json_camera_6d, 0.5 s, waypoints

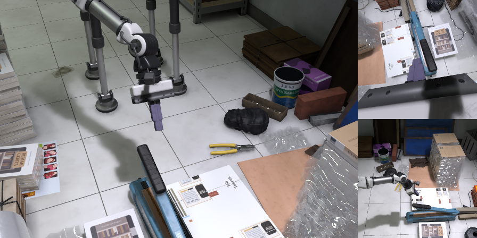R -56 20 1052, 18 98 11, -94 20 -28, 0. Camera 1010, 0 -78 -62
{"arm": {"position": [-0.056, 0.020, 1.052], "rotation": [0.298, 0.050, -0.953, -0.938, 0.203, -0.282], "gripper": 0.000}}

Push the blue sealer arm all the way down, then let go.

{"arm": {"position": [-0.084, 0.083, 1.037], "rotation": [0.066, 0.137, -0.988, -0.997, 0.055, -0.059], "gripper": 0.000}}
